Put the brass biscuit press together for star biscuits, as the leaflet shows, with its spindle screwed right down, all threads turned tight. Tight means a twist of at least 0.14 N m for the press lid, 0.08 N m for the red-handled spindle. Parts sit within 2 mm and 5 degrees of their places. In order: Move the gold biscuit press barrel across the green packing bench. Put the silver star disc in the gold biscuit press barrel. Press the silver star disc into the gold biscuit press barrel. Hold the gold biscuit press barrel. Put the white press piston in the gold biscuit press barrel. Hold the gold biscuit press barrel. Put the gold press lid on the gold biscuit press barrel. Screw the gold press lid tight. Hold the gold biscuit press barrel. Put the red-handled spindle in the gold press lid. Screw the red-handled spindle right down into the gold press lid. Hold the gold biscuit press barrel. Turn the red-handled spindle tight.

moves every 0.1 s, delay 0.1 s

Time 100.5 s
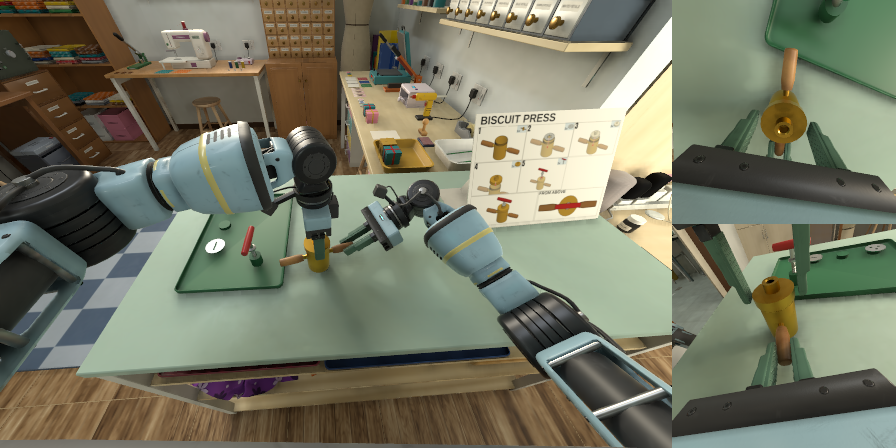C546 R504608336417548473469500595019e582592281 L490600331499600499473500596067e420547299

L500500500500446500500
L500500500500446500500
L500501500500447500500e500501500
L500500500500447500500
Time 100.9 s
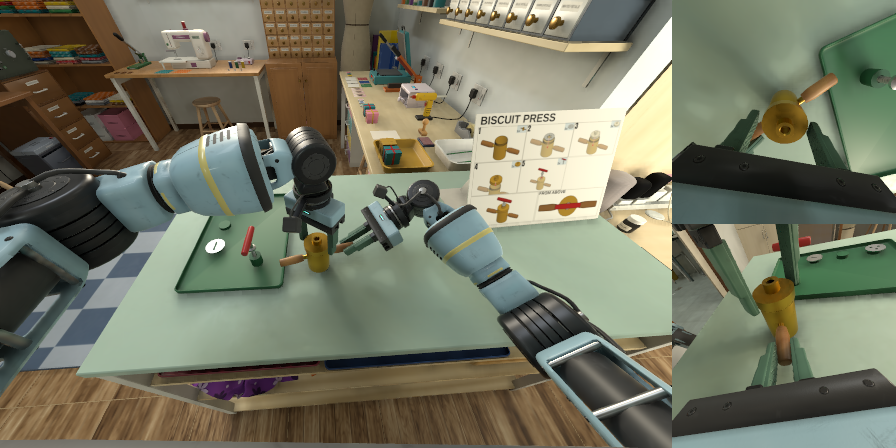C546 R504608336417548473469500595019e582592281 L490600331499600500411500546067e420548298

L500500500500446500500
L500500500500446500500e500501500
L500500500500447500500
L500500500500447500500
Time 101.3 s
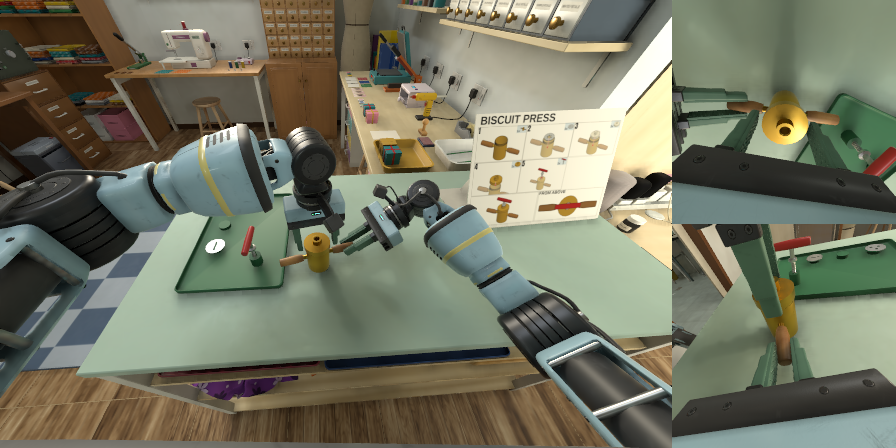C546 R504608336417548473469500595019e582592281 L490600331499600500405499467067e420549298

L500501500500446500500e500502500
L500500500500446500500
L500499500500447500500
L500500500500448500500e500500500
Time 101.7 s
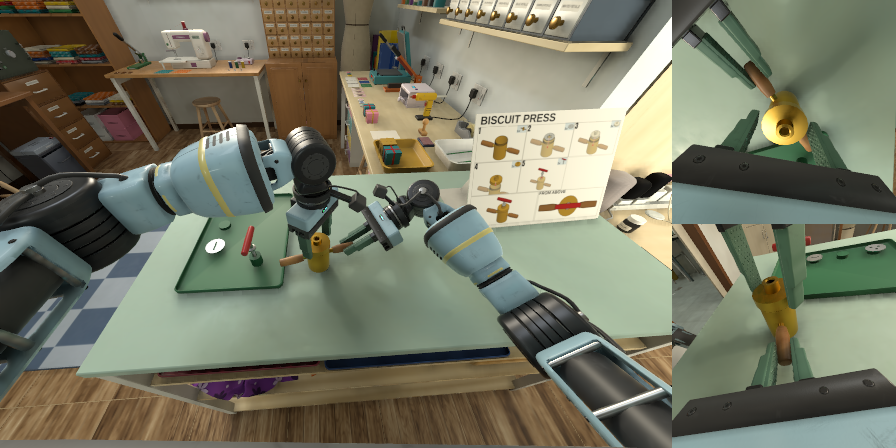C546 R504608336417548473469500595019e582592281 L490600331500600500459500409067e420550298

L500500500500464500500
L500500500500486500500
hold
L500500500500500500482
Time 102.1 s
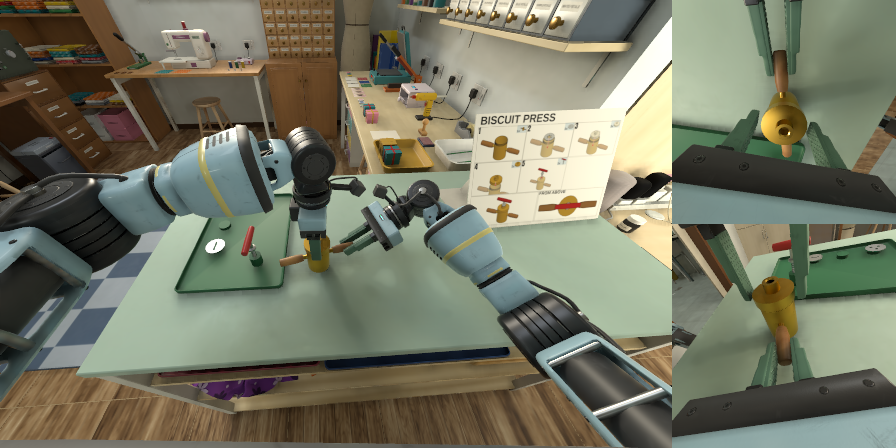C546 R504608336417548473469500595019e582592281 L490600331500600500500500400067e420550298

hold
hold
hold
L500500501500502500500
L500500501500519500500
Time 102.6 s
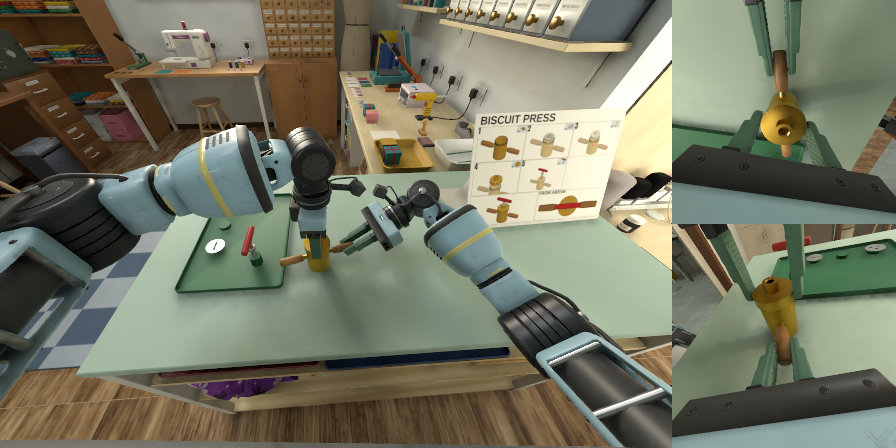C546 R504608336417548473469500595019e582592281 L490600331500600500500500400059e420550298

L500500501500541500500
L500500501500552500500
L500500501500555500500e500496500
L500500500500555500500
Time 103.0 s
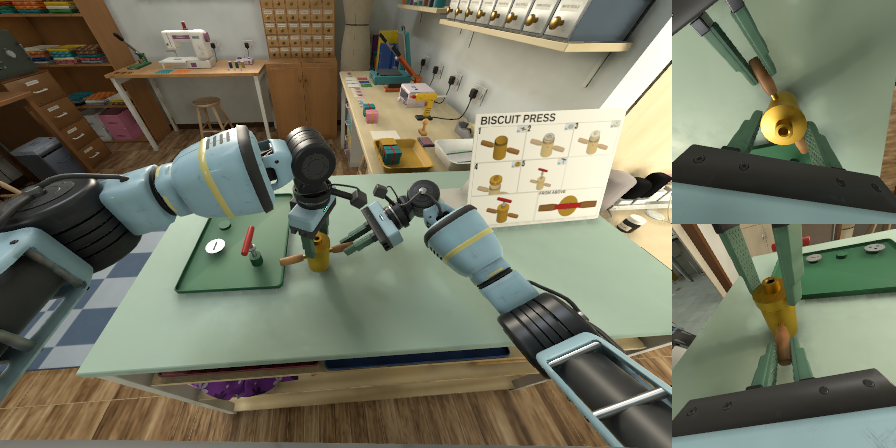C546 R504608336416548473470500595019e582592281 L490600331499600499451499413059e420550298

L500500501500555500500
L500500501500555500500e499497500
L500500501500555499500
L501500501500555499500
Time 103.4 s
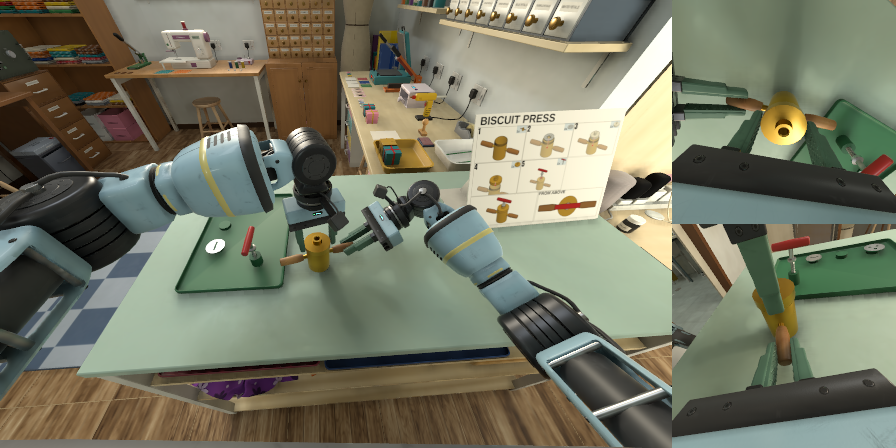C546 R504608336416548473470500595019e582592281 L490600331499600499403499478059e420549298

L501500501500555499500e500497500
L501500501500555499500
L501500500500555499500
L501500500500555499500e499497500
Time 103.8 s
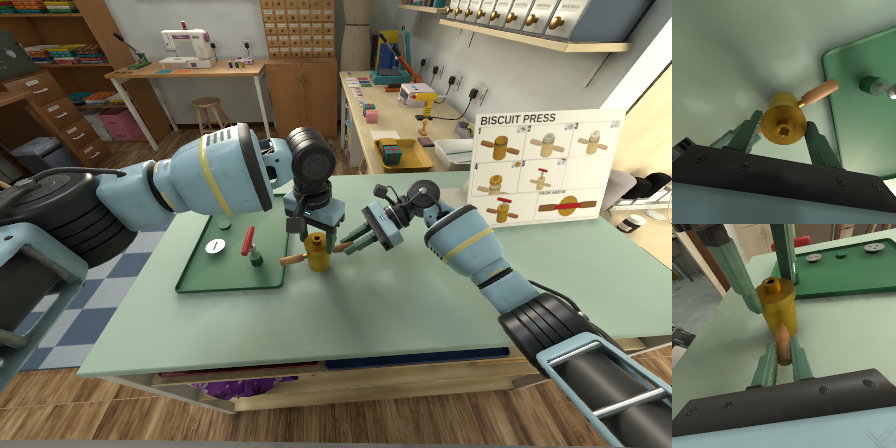C546 R504608336417548473470500595019e582592281 L490600331499600499418500557059e420548298

L501500500500555499500
L501500500500555499500
L501500500500555499500
L501500500500555499500e500497500
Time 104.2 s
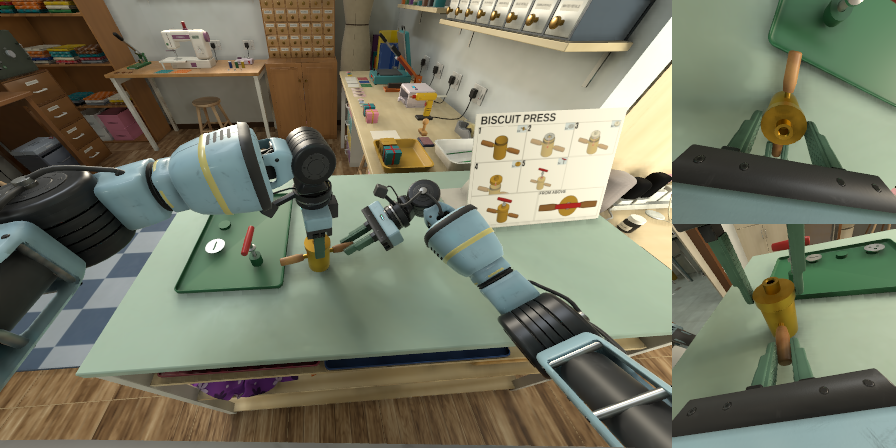C546 R504608336417548473469500595019e582592281 L490600331499600500487500599059e420547298

L501500500500555499500
L501500499500555500500
L501500499500555500500
L501500500500555500500e500498500
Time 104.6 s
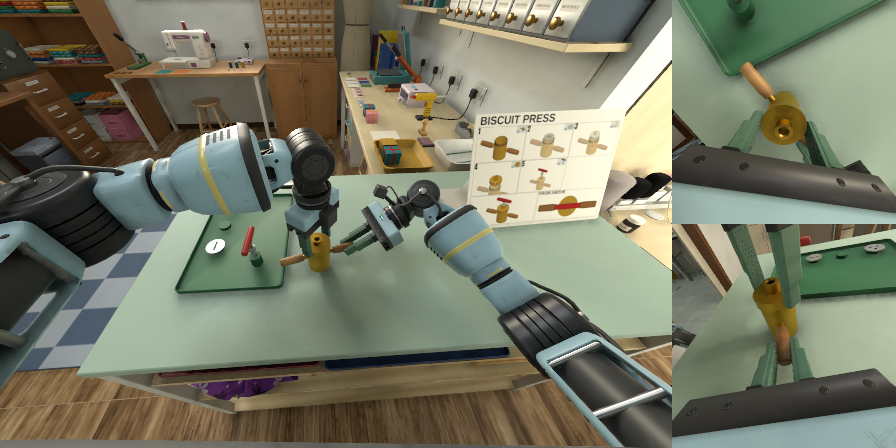C546 R504609336417548473469500595019e582592281 L490601331499600500572501569059e420547298

L501500500500555499500
L501500500500555499500
L501500500500554500500e500497500
L501500500500554500500
